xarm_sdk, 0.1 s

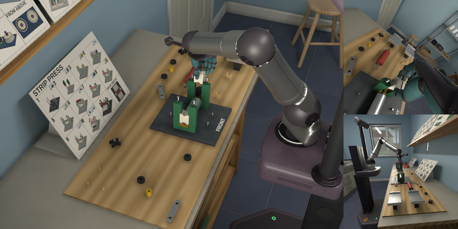R 461 -167 187, 1 -1 -100, -3 -100 1, 24, tips 15 26 125, 22 65 126, 4 66 126, -13 60 122, -27 62 110. Base. Camera 15 1202 1237, 28 -70 -66, -93 -38 0
arm.set_servo_cartesian([461.0, -166.7, 186.9, 179.2, -0.3, -1.4])
arm.set_gripper_position(214)
arm.move_thumb(15.0, 26.2, 124.5)
arm.move_index(21.5, 64.7, 125.7)
arm.move_middle(4.0, 66.1, 125.7)
arm.move_ring(-12.8, 59.6, 121.9)
arm.move_little(-27.0, 61.6, 109.6)
base.move(0.0, 0.0, 0.0)

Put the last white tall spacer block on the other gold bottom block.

arm.set_servo_cartesian([462.3, -166.8, 184.5, 179.1, -0.3, -1.4])
arm.set_gripper_position(79)
arm.move_thumb(15.7, 30.0, 123.7)
arm.move_index(21.4, 61.8, 124.9)
arm.move_middle(4.0, 65.2, 125.5)
